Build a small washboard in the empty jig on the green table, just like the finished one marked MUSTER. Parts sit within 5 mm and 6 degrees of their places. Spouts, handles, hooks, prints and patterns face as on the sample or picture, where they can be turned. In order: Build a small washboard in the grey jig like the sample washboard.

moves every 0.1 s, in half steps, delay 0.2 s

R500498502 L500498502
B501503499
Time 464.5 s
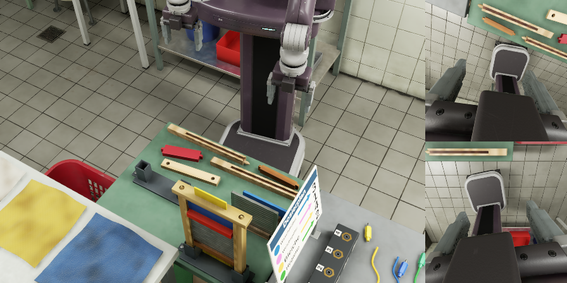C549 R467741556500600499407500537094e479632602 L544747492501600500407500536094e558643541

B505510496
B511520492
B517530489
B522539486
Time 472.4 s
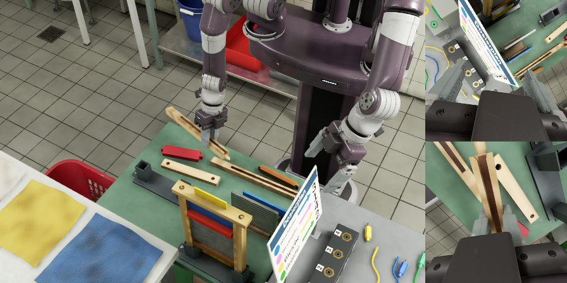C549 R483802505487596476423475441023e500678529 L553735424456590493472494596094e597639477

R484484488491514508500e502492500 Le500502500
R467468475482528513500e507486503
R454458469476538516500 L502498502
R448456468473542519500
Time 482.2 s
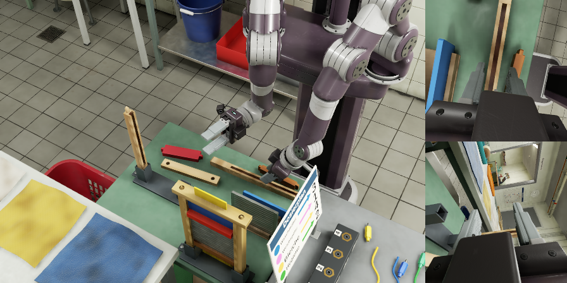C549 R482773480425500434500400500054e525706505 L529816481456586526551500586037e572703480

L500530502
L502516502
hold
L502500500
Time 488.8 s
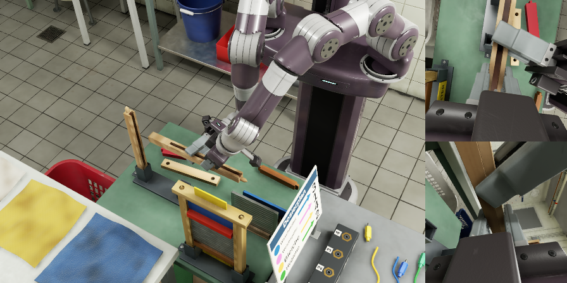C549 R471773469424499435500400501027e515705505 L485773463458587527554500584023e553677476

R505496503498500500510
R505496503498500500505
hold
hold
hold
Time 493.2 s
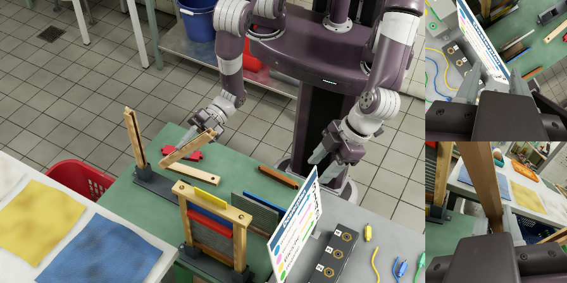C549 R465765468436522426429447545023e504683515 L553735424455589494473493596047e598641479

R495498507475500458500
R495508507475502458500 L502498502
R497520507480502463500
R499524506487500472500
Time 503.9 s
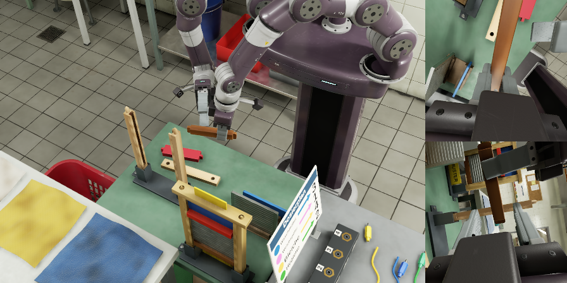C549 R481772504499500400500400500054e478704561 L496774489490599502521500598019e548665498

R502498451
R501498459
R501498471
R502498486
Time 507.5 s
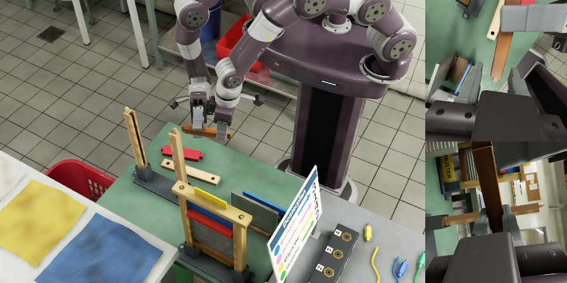C549 R472773493497500400504400500023e476704553 L497765487489599502520500598044e553658497

R412462519503514506500 L565452414506484509500
R431436511500514502500 L569460414504484510500
R452414504500516498500 L571464415502482510500
R475400494497516496500 L573466415502482510500
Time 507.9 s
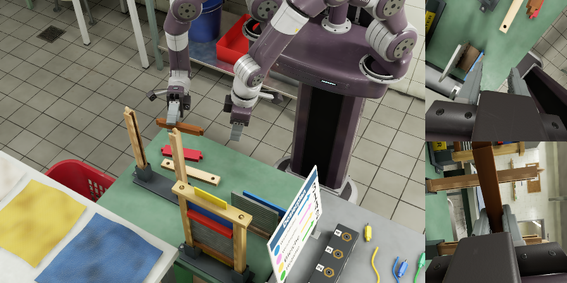C549 R452768497488502401507400497023e474697557 L509754471482598505510497599044e567648490

R489396486495514495500 L575466415502482512500
R496400474495514495500 L577468414502480512500
R492406465495514497500 L577470416500480512500
R478422451495514497500 L578470418498480511500
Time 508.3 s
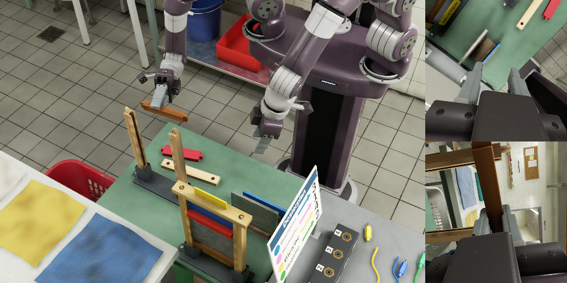C549 R447745495475501403503400498023e481678554 L526746451472596504495495600044e580643484

R466444443497512496500 L578470420498480512500
R472486454498510498500 L578470420498480512500
R484522474 L578472422498480512500
R495528493 L570476436498482512500
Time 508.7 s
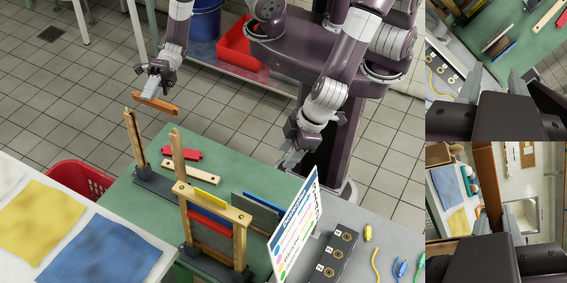C549 R442733485468500405501400500023e485670548 L540740437463593499483494598044e591641480

L555480450497486509500
L532488472499492504500
R502498502
hold
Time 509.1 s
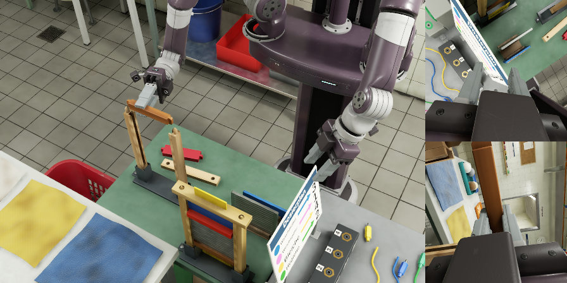C549 R440737483466499406501400501023e484674546 L552736424456590494473493596044e597641478

L502498502
R500500502500502498500
R498502502
R498508500500502500500
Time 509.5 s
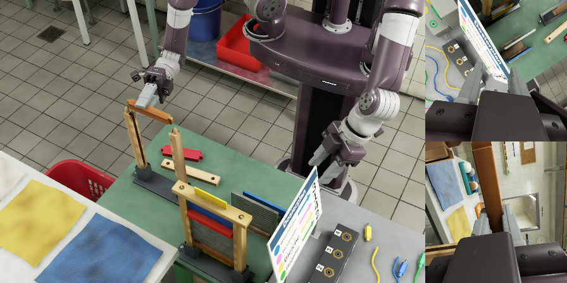C549 R440737483466499406500400501023e484674546 L553736424456590494472493596044e598641478

R498524500
R500538502
R502538502
R502534502
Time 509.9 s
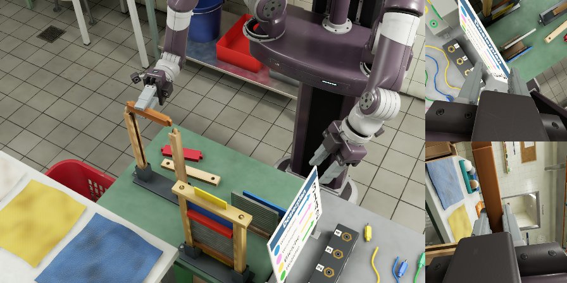C549 R439741483465500406500400501023e482678545 L553736424456590494472493596044e598641478

R502544502
R502560502
R502576502
R502588502
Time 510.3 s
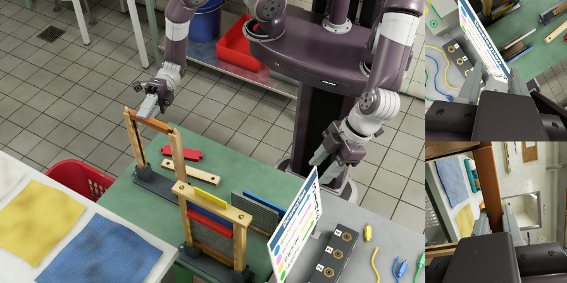C549 R439751483465499406500400501023e478687544 L553736424456590494472493596044e598641478

R502590502
R502590502
R503590504
R503592504
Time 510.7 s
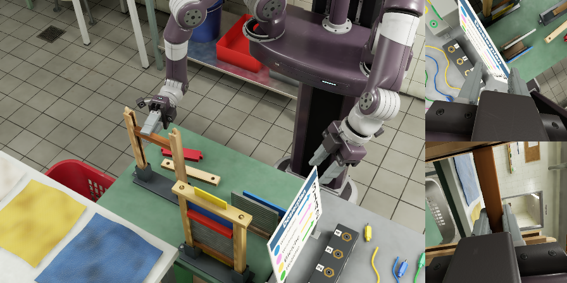C549 R439772482465499406500400501023e475705543 L553736424456590494472493596044e598641478

R500592502
R500590502
R502582502
R502570502
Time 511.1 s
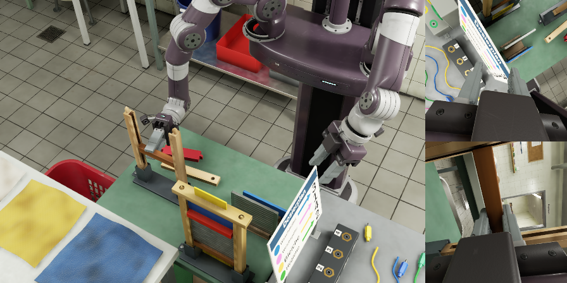C549 R439789483465499406500400501023e474725543 L553736424456590494472493596044e598641478

R502552502
R502534502
R502516502
hold
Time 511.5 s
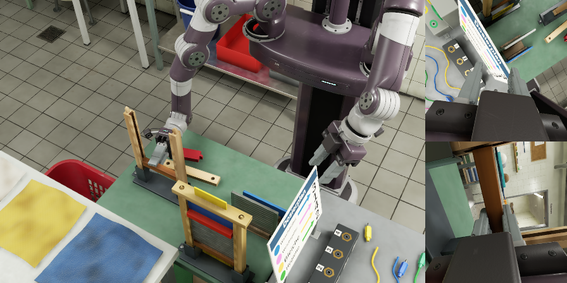C549 R440803483465499406500400501023e476737543 L553736424457590494472493596044e598641478

hold
R502504502
R502504502502500498523
hold
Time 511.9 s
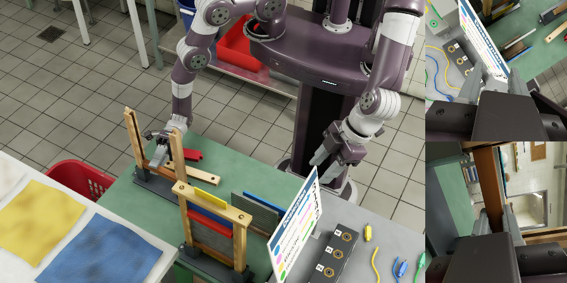C549 R440803483465499406501400501023e476738543 L553736424456590494472493596044e597641478

hold
hold
hold
hold
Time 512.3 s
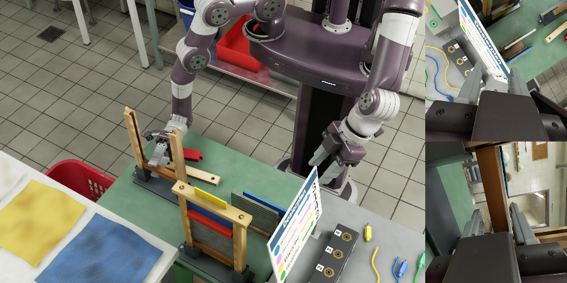C549 R440804483465500406500400500046e476738543 L553736424457590494472493596044e598641478

hold
hold
R513494530500500500497
R528484560
R536454561503500495500
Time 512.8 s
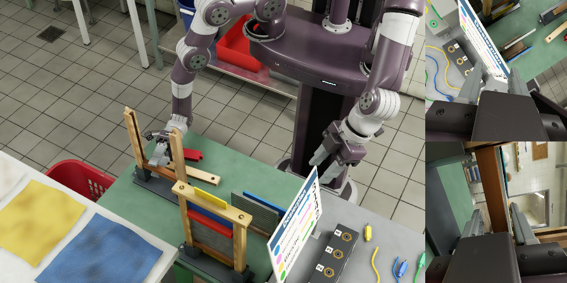C549 R440804483465500406500400500043e476737545 L553736424457590494472493596044e598641478

R541420542507500493500
R540400520509498490500
R536394506511496490500
R530392495511496490500
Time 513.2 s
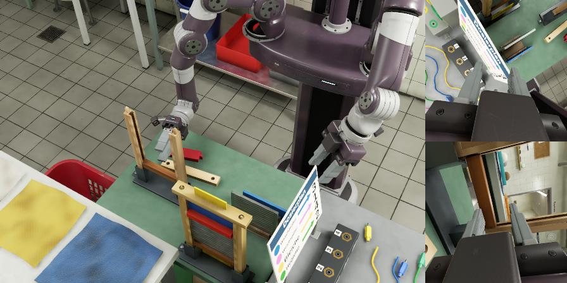C549 R447793494464505407496400496043e475718550 L553736424457590494472493596044e597641478

R529390489509496490500
R526390486509496492500
R525392482511496492500
R524392476511496492500
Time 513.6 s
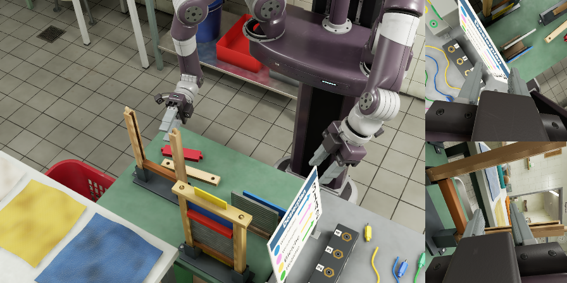C549 R453771493466515407489401488043e480690549 L553736424457590494472493596044e597641478

R523394470511496492500
R522396462513496492500
R521400454513496492500
R519408442515498491500e564400485 Le500502500
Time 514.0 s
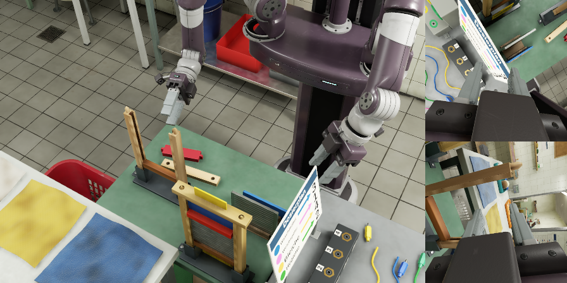C549 R458747487469527409482404477043e493665547 L553736424457590494472493596044e597641478

R519422432519500491500
R521444417525500490500
R528470410529500489500
R535498415533502489500
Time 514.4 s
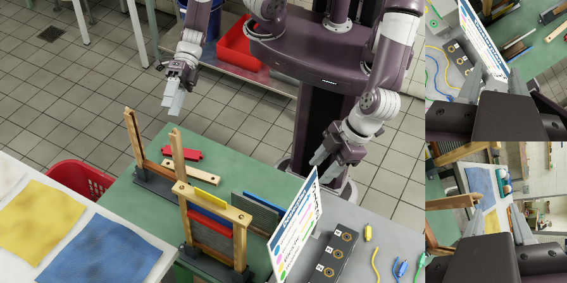C549 R461732474471539413477409467043e506647544 L553736424457590494472493596044e597641478

R543522426537502488500
R547542442537502488500
R551552455537504488500
R553560467537504488500
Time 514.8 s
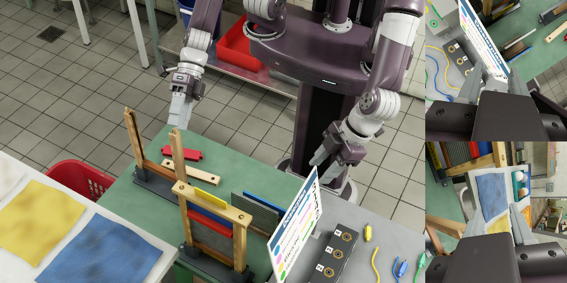C549 R469733457474562426468422446043e511645534 L553736423457590494472493596044e597641478

R554564473537504488500
R551562479533504491500
R550560484531504491500
R551560488531504491500
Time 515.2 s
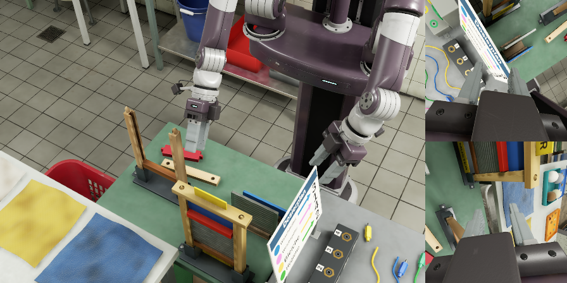C549 R480746449479581446460442429043e512647519 L553736424457590494472493596044e598641478

R559566488533504491500
R565570489535504490500
R569572491535506490500
R570574493535506490500
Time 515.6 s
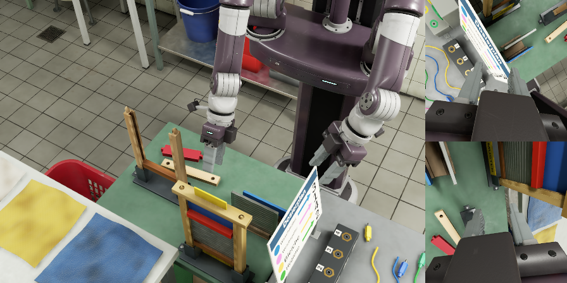C549 R493762446484594471454467418043e515653504 L553736423457590494472493596044e598641478

R570572494535506492500
R562566498533504492500
R553554501527504493500
R535536502517504495500
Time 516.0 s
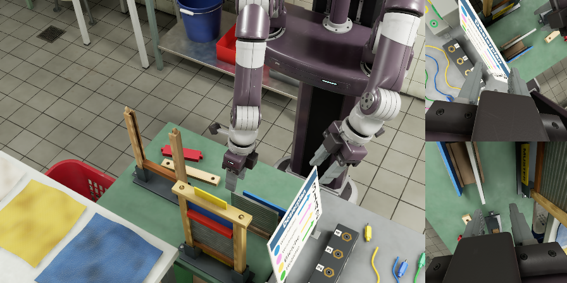C549 R507776444488599495449489415043e521669492 L553736423456590494472493596044e598641478

R515514504 L499498504
R503500504500500498500
hold
hold
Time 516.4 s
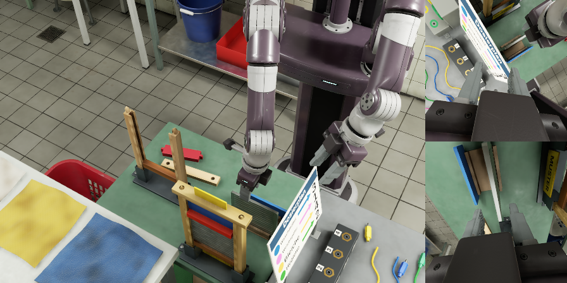C549 R513783444491599506447500415043e523675489 L553736423456590494472493596044e598641478

R498522500
R496546501498502498500
R496556503
R496552503
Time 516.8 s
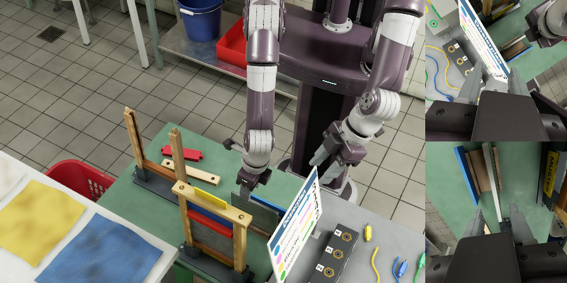C549 R513786444492599506447500415043e523679487 L553736424456590494472493596044e598641478

R498542502
R500528502
R500514502
R501504504498500500500
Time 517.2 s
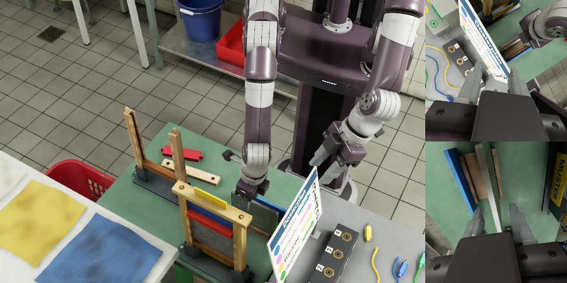C549 R512797444492600505446500416043e522686485 L553736423456590494472493596044e598641478

hold
hold
hold
hold
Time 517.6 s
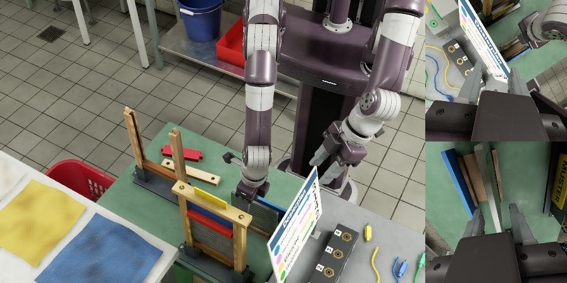C549 R512798444492600504446499416043e522686485 L553736423456590494472493596044e598641478

R498498502500500500460
R498498502500500500460
R500498502500500500473
hold
hold
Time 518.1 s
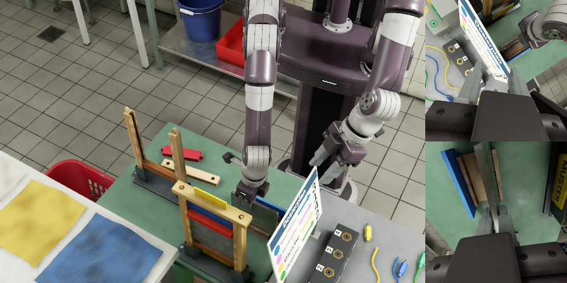C549 R512798444492600504446499416010e522686485 L553736423456590494472493596044e598641478

hold
R500496502 L500496502
R500488502 L500488502e500490500
R498474502e500480502 L501474504e500476498
R498460502e498466502 L501462504e500464498
R500450502e498456502 L499452504e500458498
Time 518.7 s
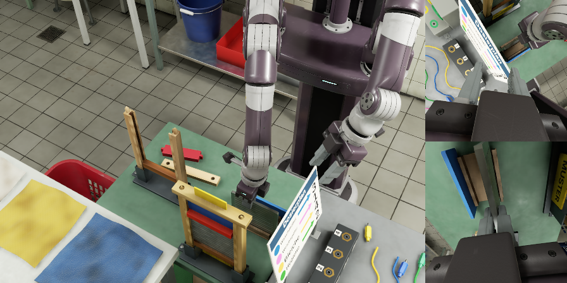C549 R512796444492600504446499416010e522684485 L553734423456590494472493596044e598639479

R500440502e500448502 L498442502e500452502
R500446502e500452502 L501450504e500456500
R500454502e500458500 L500456502e500460498
R500458502e500462498 L498458502e499460496
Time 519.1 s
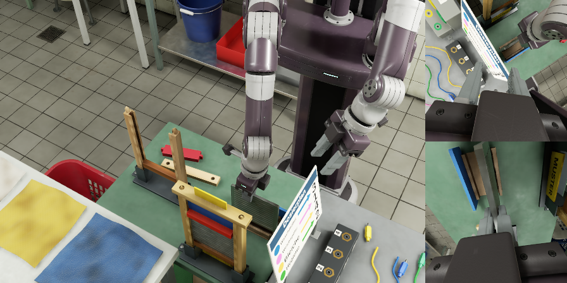C549 R512784444492600504446499416010e522674486 L553723424456590494472493596044e598629479

R498456502e498458500 L498456502e500458498
R498454502e498458500 L501456504e500458498
R501454504e500458500 L501456504e500458498
R500452502e500456500 L499454504e500458498
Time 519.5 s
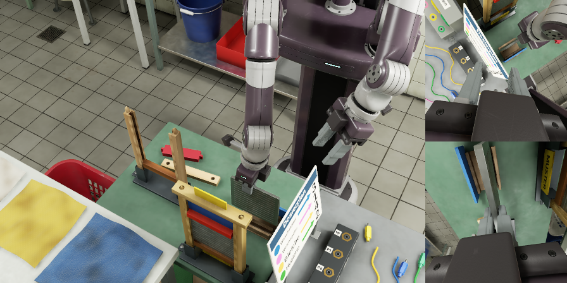C549 R512777444492600504446499416010e522665486 L553715423456590494472493596044e598620479

R500454502e500458500 L498456502e500458498
R500456502e500460500 L500458502e499460496
R500458502e500462500 L501460504e499460496
R500458502e498460500 L501458504e500460498
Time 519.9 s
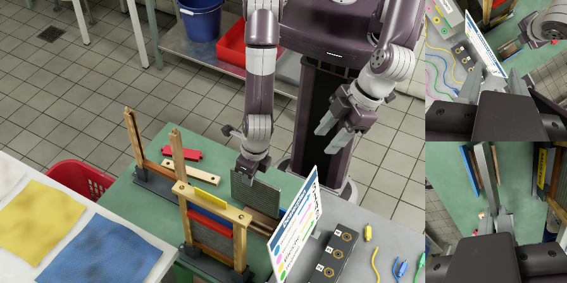C549 R512768444492600504446499416010e522656486 L553706423456590494472493596044e598611479

R499456504e498458500 L499456504e500460498
R499454504e498458500 L499454504e500458498
R501458504e500462500 L501460504e499460496
R500468502e500470498 L500470502e497466492
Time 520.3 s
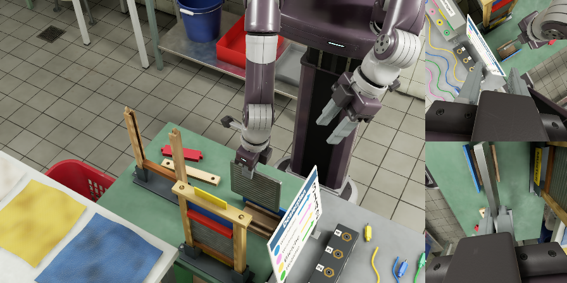C549 R512758444492600504446499416010e522647486 L553696423456590494472493596044e598602479

R500482502e499482496 L498482502e497478492
hold
hold
L501496504
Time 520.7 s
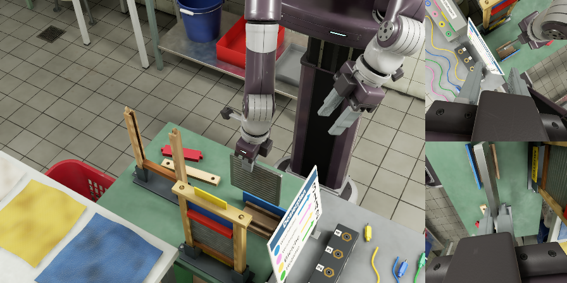C549 R512754444492600504446499416010e522643485 L553692423456590494472493596044e597597478

hold
hold
R471474507498500500500
R441454512496498501500
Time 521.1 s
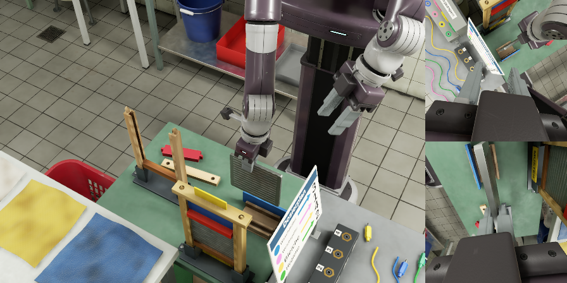C549 R512754444492600504446499416010e522643485 L553692423456590494472493596044e598597478

R420440517494498501500
R412434521
R409430523496500503500
R409428525494500503500
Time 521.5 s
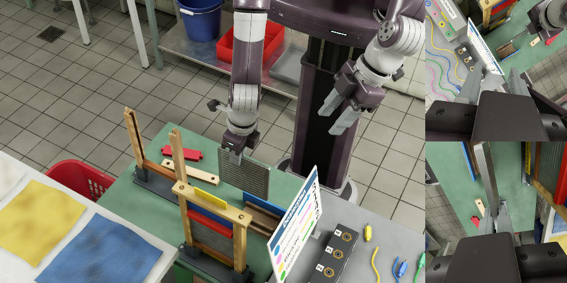C549 R497743446491600501447496415010e513633490 L553692423456590494472493596044e598597478

R412428529494500503500
R412428533494500503500
R413432541496500503500
R417434548497500505500
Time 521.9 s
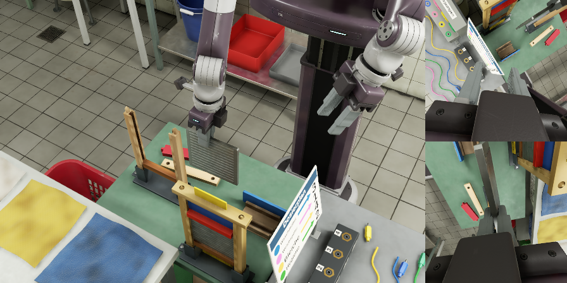C549 R478729452490599497448492415010e504622499 L553692423456590494472493596044e598597478

R420434556
R423436561
R424440567502502502500
R427446573504502501500
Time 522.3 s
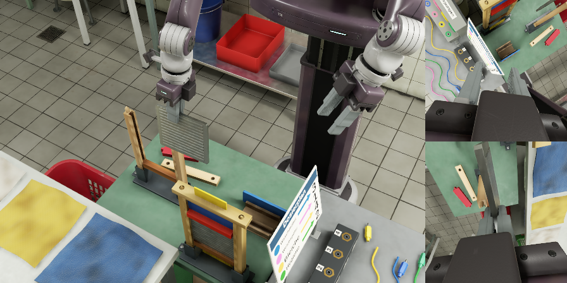C549 R461716463488599495448490415010e497613510 L553692423456590494472493596044e598597478

R430454580508500499500
R437468583511500494500
R456498564511502494500
R474526539508502497500
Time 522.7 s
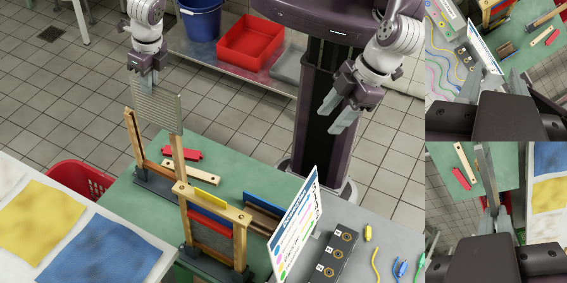C549 R446707479490599501447495415010e491608520 L553692424456590494472493596044e598597478

R490526516506500499500
hold
R504498501500500500500
R505496503
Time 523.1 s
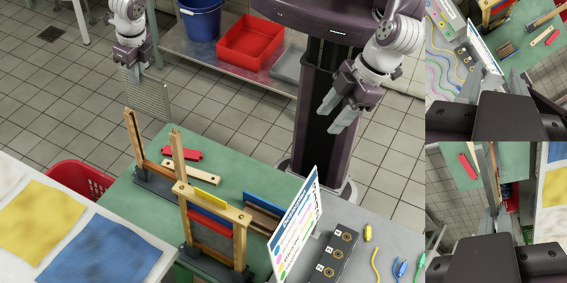C549 R442711484491599505447500415010e487611519 L553692424457590494472493596044e598597478

R503498504
R502516502
R502534502498500498500
R502538502
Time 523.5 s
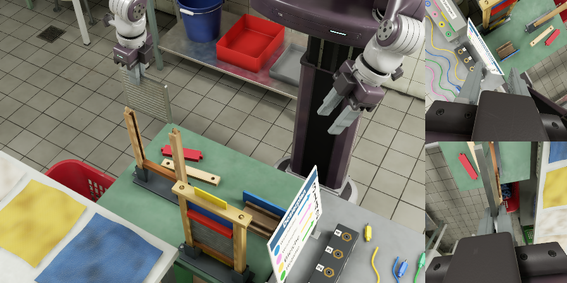C549 R442711484491600505447499415010e486612519 L553692424456590494472493596044e598597478

R502534502
R505536503
R505546503
R503562504
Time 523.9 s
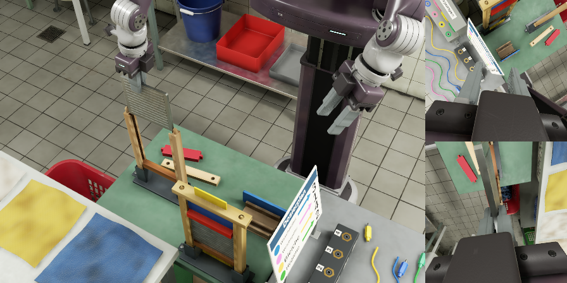C549 R442720484492600504447499415010e484616517 L553692423457590494472493596044e598597478

R502578502
R502584502
R502586502
R502584502
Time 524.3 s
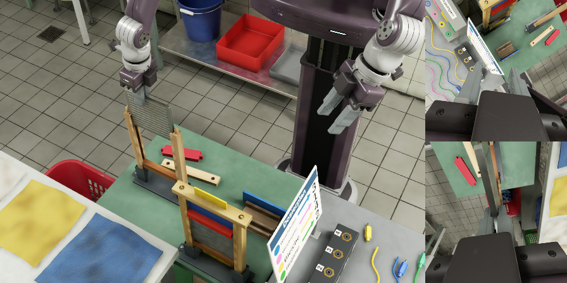C549 R442737484492600504447499415010e480627513 L553692424456590494472493596044e598597478

R502584502
R504586501
R504584501
R502576502
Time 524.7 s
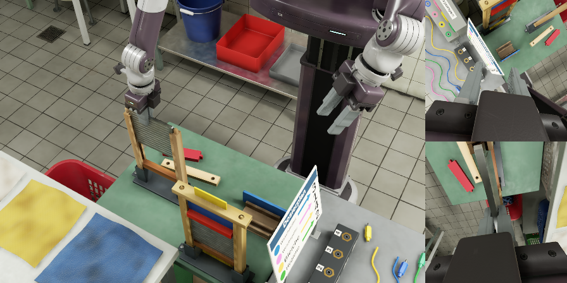C549 R442754484492600504447499415010e476641509 L553692424456590494472493596044e598597478

R502564502
R502546502
R502528502
R503512504
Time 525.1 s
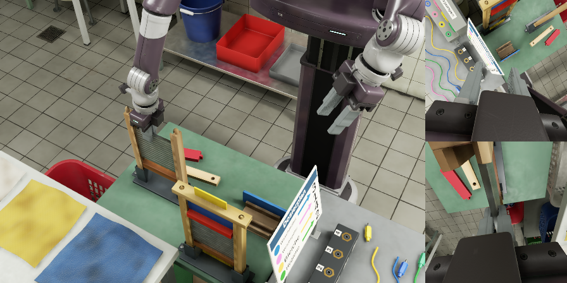C549 R442770484492600504447499415010e474654507 L553692423457590494472493596044e598597478

hold
hold
R502500502
R502502502500500498519
